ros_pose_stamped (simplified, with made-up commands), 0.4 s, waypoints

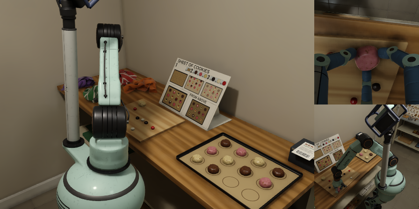R 237 467 31, -1 0 -100, 41 91 0, 40, tips 0 -28 147, 25 15 146, -24 14 147. Base. Camera -448 -835 797, 55 71 -44, 78 -62 -2
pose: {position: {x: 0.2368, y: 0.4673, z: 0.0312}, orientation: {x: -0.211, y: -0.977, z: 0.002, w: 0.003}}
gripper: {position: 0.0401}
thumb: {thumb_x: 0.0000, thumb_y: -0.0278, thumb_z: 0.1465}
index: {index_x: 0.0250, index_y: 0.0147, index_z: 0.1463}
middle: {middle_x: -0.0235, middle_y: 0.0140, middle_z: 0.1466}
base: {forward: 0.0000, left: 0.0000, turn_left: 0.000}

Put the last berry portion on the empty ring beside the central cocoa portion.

pose: {position: {x: 0.2420, y: 0.4223, z: 0.0720}, orientation: {x: -0.211, y: -0.977, z: 0.002, w: 0.002}}
gripper: {position: 0.0236}
thumb: {thumb_x: 0.0000, thumb_y: -0.0183, thumb_z: 0.1429}
index: {index_x: 0.0152, index_y: 0.0088, index_z: 0.1421}
middle: {middle_x: -0.0118, middle_y: 0.0064, middle_z: 0.1418}
base: {forward: 0.0000, left: -0.0001, turn_left: 0.000}
